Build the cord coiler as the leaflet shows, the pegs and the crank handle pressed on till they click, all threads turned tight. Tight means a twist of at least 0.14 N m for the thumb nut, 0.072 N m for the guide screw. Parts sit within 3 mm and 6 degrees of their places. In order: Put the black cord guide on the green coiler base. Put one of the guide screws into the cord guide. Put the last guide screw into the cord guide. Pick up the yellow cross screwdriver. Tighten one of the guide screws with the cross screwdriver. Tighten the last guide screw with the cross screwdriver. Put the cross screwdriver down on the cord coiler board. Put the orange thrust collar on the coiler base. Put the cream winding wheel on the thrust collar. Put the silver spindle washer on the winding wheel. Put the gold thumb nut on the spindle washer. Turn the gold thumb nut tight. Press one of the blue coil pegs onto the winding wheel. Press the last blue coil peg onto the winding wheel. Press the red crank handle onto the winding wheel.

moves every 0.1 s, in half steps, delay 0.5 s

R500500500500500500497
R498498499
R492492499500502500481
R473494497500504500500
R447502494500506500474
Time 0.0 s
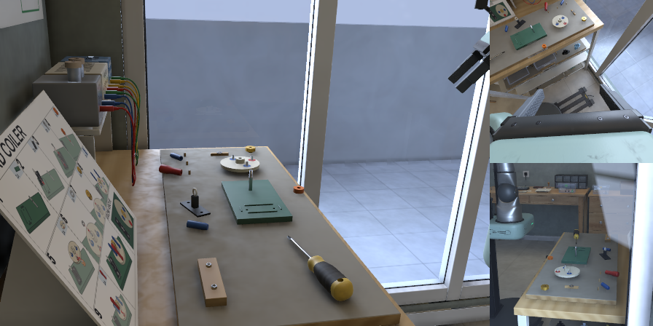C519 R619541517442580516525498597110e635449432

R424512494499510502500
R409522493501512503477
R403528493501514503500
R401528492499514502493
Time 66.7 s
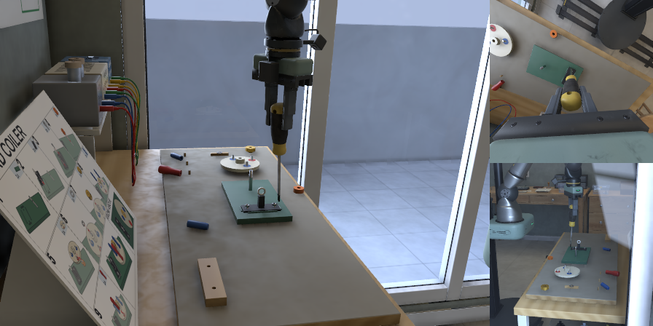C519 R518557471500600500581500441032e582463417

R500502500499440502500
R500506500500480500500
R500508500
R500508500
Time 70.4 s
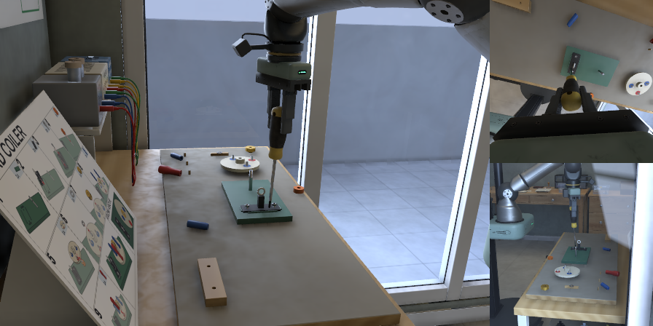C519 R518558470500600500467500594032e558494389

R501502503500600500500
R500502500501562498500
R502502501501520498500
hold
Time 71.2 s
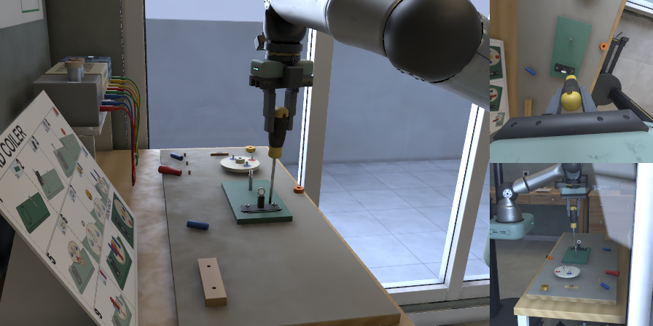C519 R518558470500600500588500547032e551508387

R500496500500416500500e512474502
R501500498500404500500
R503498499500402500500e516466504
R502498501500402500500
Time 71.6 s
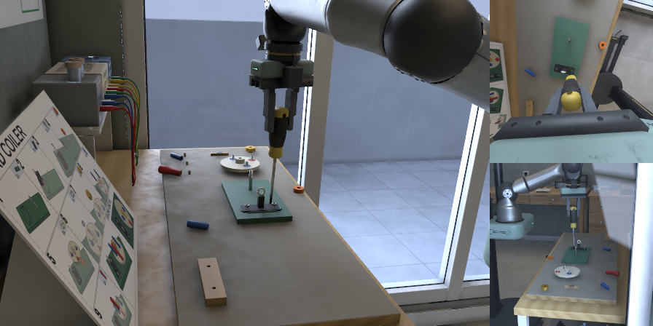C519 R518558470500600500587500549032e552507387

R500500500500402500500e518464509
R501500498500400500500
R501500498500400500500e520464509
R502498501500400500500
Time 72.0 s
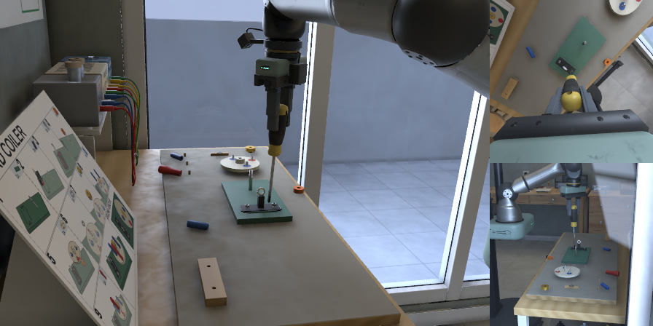C519 R518557470500600500541500591032e555500388

R502498501500402500500e520464516
R502498501500402500500
R500500500500400500500
R499498502500400500500e522464523
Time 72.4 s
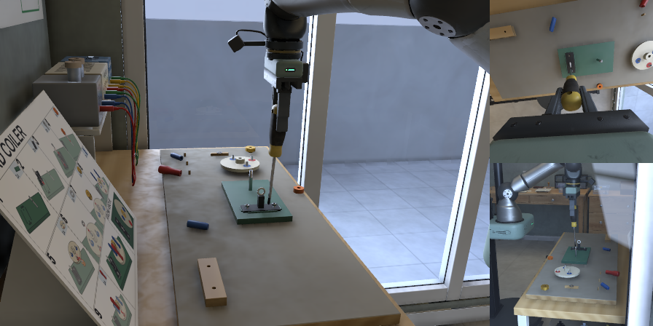C519 R518557470500600500466500594032e559492390

R499498502500402500500
R500500500500402500500e523468525
R502500501500408500500
R500502500500444500500
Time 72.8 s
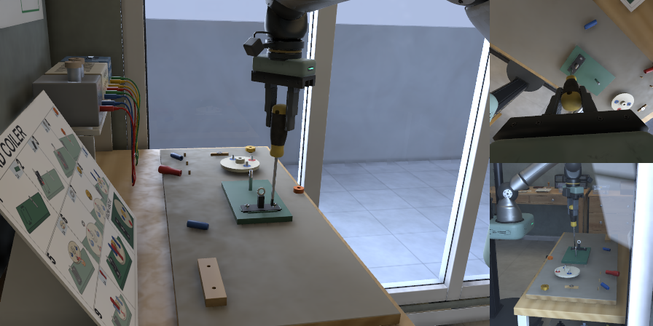C519 R518557470500600500410500544032e565483394

R500504500500482500500
R500508500
R500506500
R500504500
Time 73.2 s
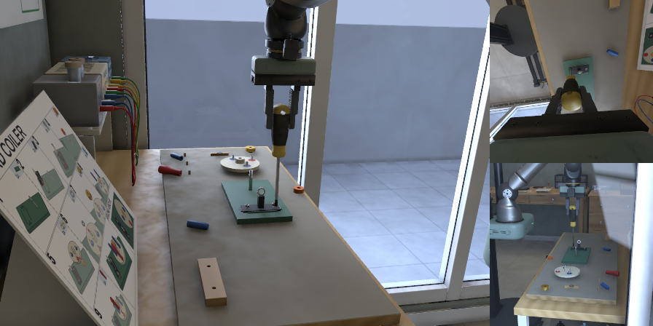C519 R518557470500600500405500469032e570476399

hold
hold
R500502500500540500500
R501502498500580500500e477530475
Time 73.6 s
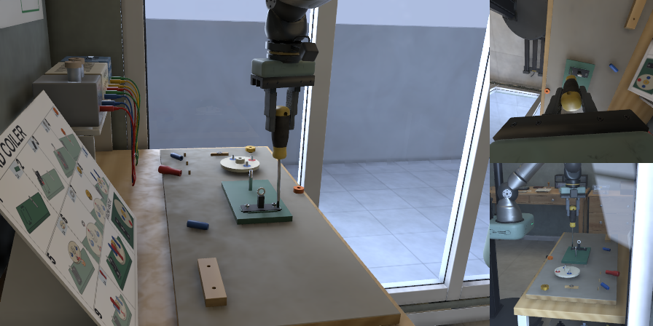C519 R518558471500600500411500454032e570475400

R499502497500592500500
R499502497500594500500
R498502499499594502500e476536479
R498502499499586502500
R498502499500554500500
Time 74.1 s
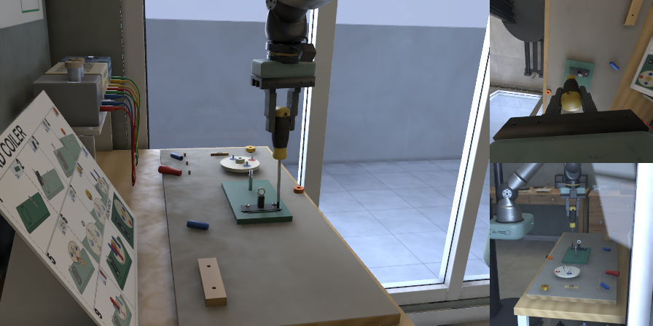C519 R519558471500600500403500474032e567478397

hold
hold
hold
R499502502501546503500
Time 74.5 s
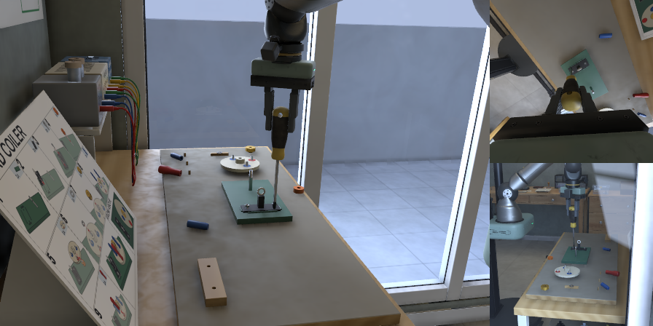C519 R518558470500600500410500543032e563486393

R499502502502592501500e479538482
R498502499500606500500
R498502499500600500500e478542486
R500502500502562501500
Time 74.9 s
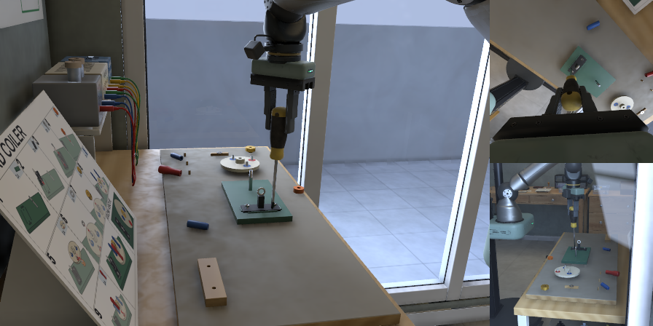C519 R518558470501600500418501557032e562487392

R498502499
R499502502500502500500
hold
R500502500500506500500
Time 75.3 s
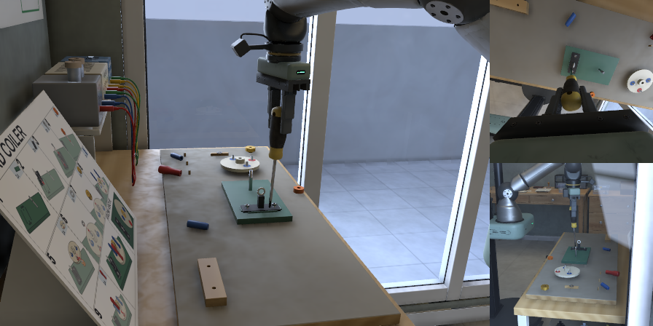C519 R518558470500600500470500595032e557495389

R500502500502546501500
R499502502502588501500e484534490
R497502501500604500500
R497502501500600500500e482538496
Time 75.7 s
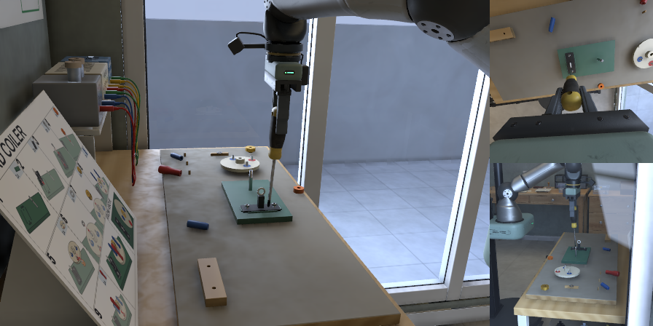C519 R518558470500600499487501599032e557496389

R499502502500562500500
hold
hold
hold
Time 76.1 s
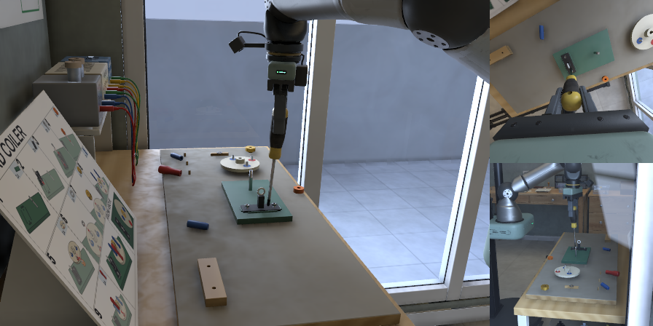C519 R518558470500600500532500595032e554501388

R499502502503522499500
R501502503501546498500
R500502500500554500500e490522499
R502502501500550500500
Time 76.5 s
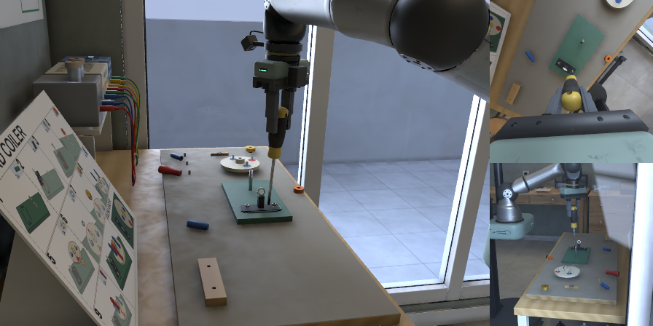C519 R518558470500600499565501576032e553504387

R502502501501530498500
R501502503501510498500
hold
hold
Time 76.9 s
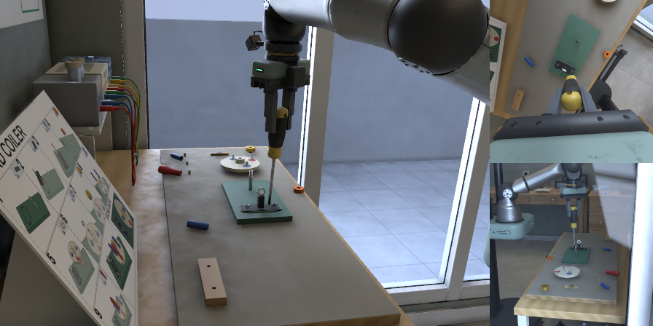C519 R518558470500600499581501559032e552507387

R500496500503494499500
R500490500503482499500
R501492498500450500500
R502496501500418500500e511472504
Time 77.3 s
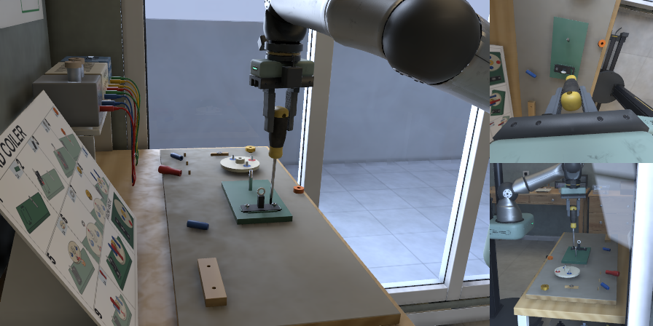C519 R518558470500600499590501543032e551508387

R500498500500404500500
R501500498500402500500e516468504
R503500499500404500500
R501500498500404500500e517466506
